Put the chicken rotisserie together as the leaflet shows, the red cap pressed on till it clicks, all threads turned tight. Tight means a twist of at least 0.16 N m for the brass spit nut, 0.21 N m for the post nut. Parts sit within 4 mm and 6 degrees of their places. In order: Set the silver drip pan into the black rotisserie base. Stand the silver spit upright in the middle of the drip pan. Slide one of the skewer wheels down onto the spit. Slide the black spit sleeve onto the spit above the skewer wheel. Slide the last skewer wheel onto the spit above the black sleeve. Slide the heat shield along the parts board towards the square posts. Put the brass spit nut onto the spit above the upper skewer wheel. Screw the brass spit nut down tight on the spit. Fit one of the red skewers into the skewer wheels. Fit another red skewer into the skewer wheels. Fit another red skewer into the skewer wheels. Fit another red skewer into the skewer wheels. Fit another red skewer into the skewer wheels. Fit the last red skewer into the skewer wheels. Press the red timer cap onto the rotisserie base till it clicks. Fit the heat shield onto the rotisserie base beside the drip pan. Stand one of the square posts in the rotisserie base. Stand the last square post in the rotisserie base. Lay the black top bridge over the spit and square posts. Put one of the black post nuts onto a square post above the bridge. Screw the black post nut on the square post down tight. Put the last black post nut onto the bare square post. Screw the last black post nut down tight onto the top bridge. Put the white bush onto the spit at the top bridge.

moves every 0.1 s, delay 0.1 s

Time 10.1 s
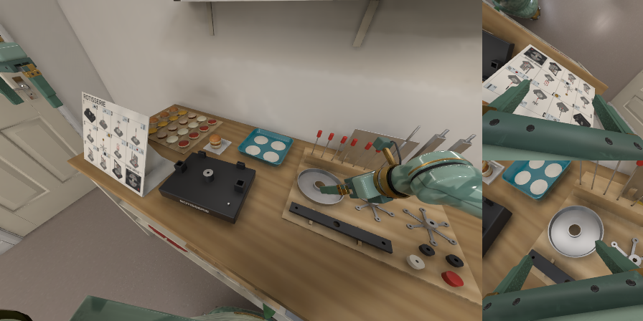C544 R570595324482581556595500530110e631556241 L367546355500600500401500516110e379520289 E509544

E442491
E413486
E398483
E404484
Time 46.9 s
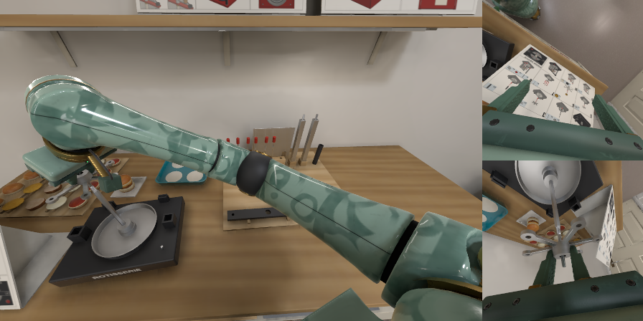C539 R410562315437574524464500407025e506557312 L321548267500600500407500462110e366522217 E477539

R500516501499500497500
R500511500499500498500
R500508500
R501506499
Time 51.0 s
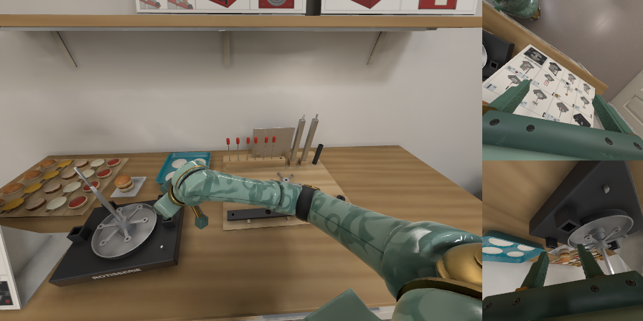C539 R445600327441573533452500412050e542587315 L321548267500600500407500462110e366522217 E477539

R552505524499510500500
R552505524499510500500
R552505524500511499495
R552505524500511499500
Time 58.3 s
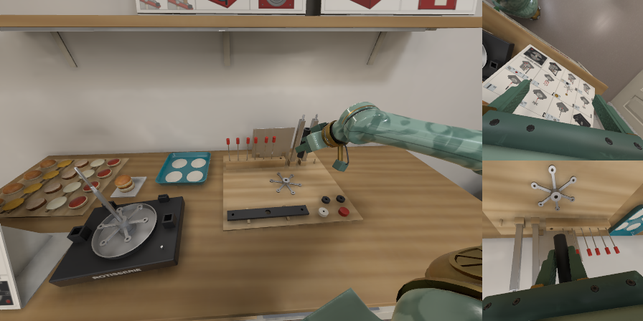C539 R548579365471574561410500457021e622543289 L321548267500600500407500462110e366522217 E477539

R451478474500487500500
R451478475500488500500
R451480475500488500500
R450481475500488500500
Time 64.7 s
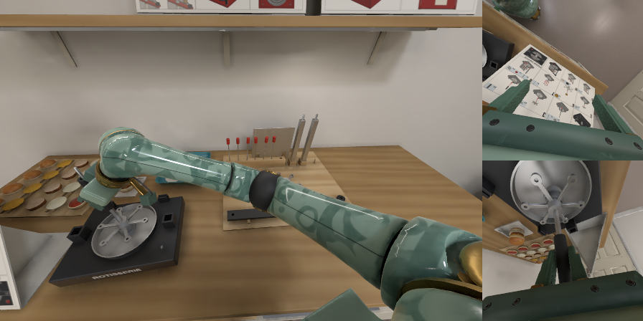C539 R409585315433574507490500400021e514572312 L321548267500600500407500462110e366522217 E477539

R501525500
R501517499
R501512499
hold
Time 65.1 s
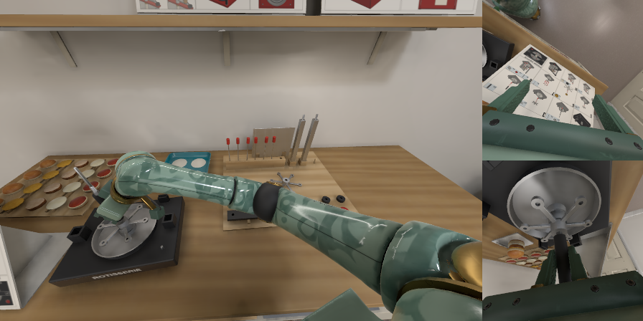C539 R410596315433574507490500400021e516578310 L321548267500600500407500462110e366522217 E477539

R500501500
R500500500
hold
R500500500500500500524
hold
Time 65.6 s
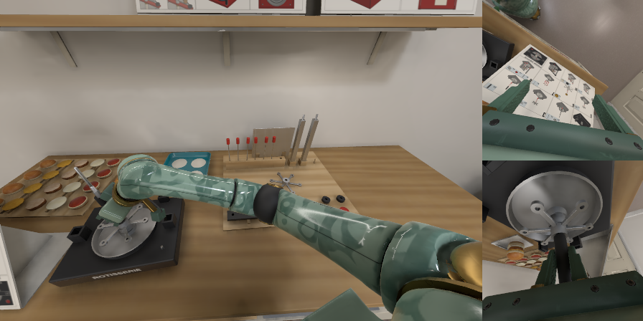C539 R409598315433573507490500400021e516579310 L321548267500600500407500462110e366522217 E477539

hold
hold
R502497499
R509490499
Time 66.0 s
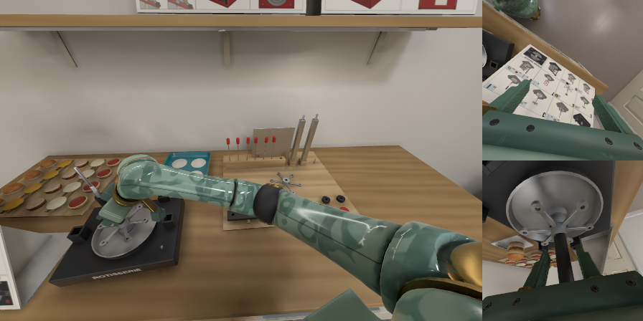C539 R409598315433574507490500400045e516579310 L321548267500600500407500462110e366522217 E477539

R517483499
R525479500
R531480501500501500500
R539487507500503500500
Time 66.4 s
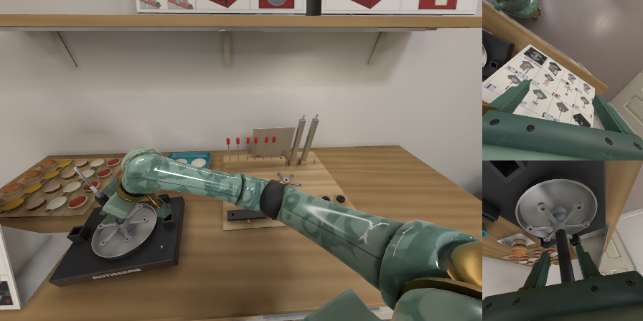C539 R416592315432573507490500400045e521578313 L321548267500600500407500462110e366522217 E477539

R547494513499504500500
R552499516499505499500
R554502517500507499500
R554504518500508500500e550507504
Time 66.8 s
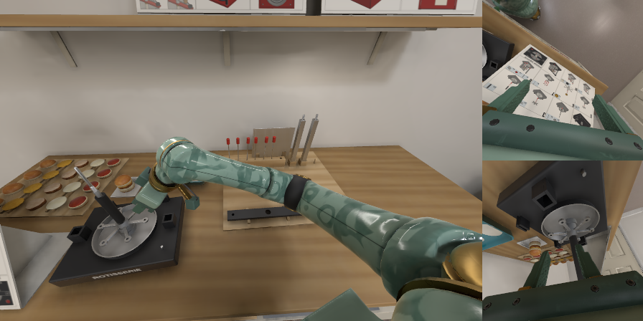C539 R435589319433573510484500401045e537580318 L321548267500600500407500462110e366522217 E477539

R553505518500508500505e550507500
R553506519500507499500e551504498
R553507519499507499500e552501495
R553509520499507499500e553500491
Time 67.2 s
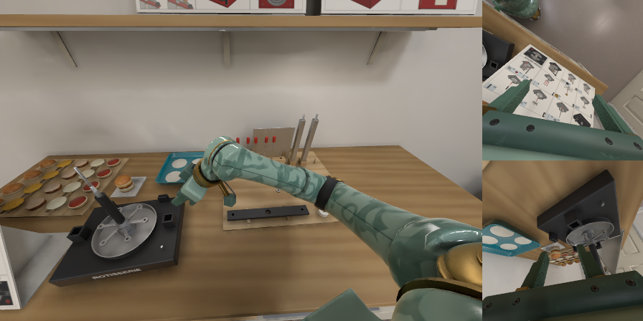C539 R458590327434573518473500404050e559582319 L321548267500600500407500462110e366522217 E477539

R553509520500508500500
R553509520500508500500
R553510519500507499500
R552510520500507499500
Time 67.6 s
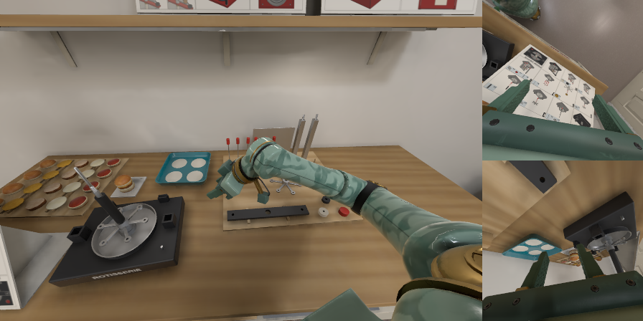C539 R480594335437573525462499407050e582581313 L321548267500600500407500462110e366522217 E477539

R551511520500508500500
R551511520500508500500
R551512521500507500500
R551513521500507499500
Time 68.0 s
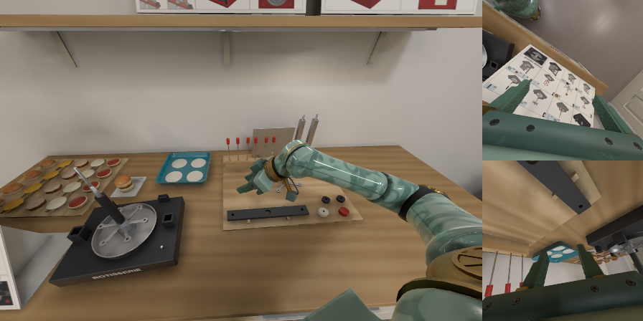C539 R502599344440574532452499412050e602575303 L321548267500600500407500462110e366522217 E477539

R550513522500508499500
R549513522500508500500
R549515522500508500500
R549516523500508500500
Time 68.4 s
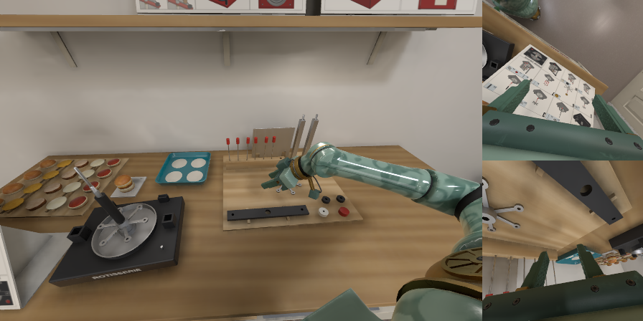C539 R524605353444574538443499418050e616562294 L321548267500600500407500462110e366522217 E477539

R547517524500507500500
R542518523500506500500
R536517521500505499500
R526514517
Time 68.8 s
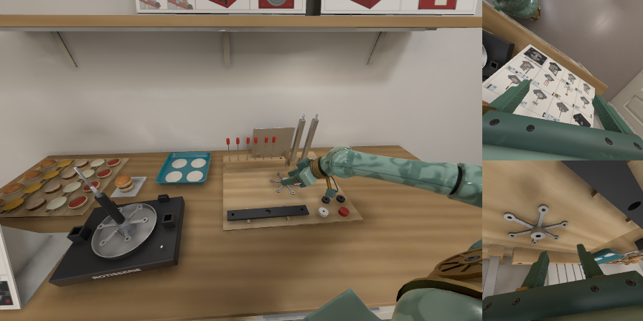C539 R544612363448574543435499424050e622552289 L321548267500600500407500462110e366522217 E477539

R517510512501502500500
R508506506
R503502501
hold
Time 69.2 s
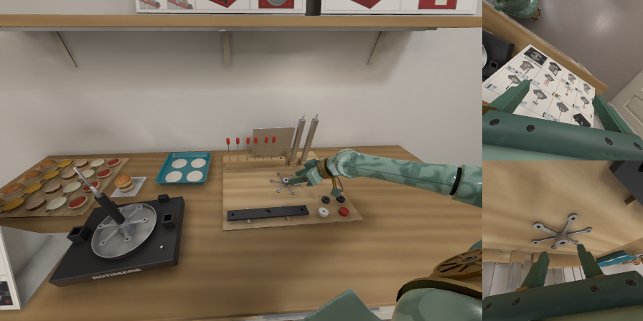C539 R552617368450573546432500426050e622553289 L321548267500600500407500462110e366522217 E477539

hold
hold
hold
R495506503
R491513508499500500500
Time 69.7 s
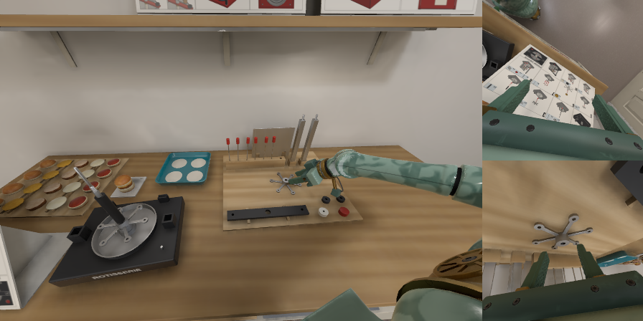C539 R552617368450574546432500426050e622553289 L321548267500600500407500462110e366522217 E477539

R489516510
R489516510
R491513508
R493510506e491519503
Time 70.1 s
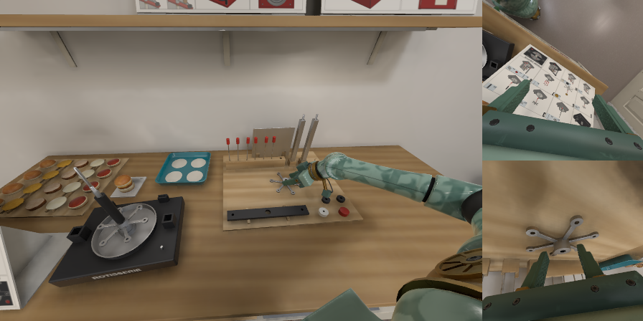C539 R547624372450574545432499426050e617564291 L321548267500600500407500462110e366522217 E477539

R496505503
R499502501
hold
R500500499500500500460
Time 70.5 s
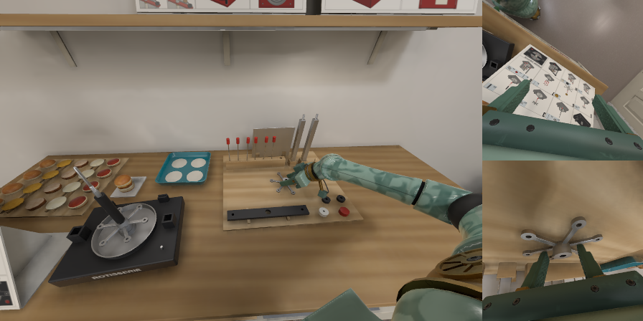C539 R546626374450574545432499426050e615568292 L321548267500600500407500462110e366522217 E477539

R500499499500500500460
R500499500500500500468
hold
hold
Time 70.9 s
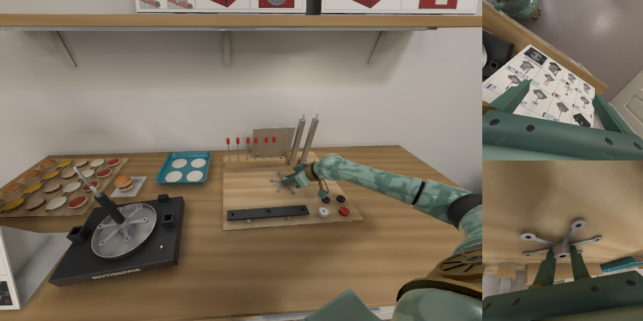C539 R546626374450574545432499426025e615568292 L321548267500600500407500462110e366522217 E477539

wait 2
R500489499
R498478499
R489469498
R478465495500499500500
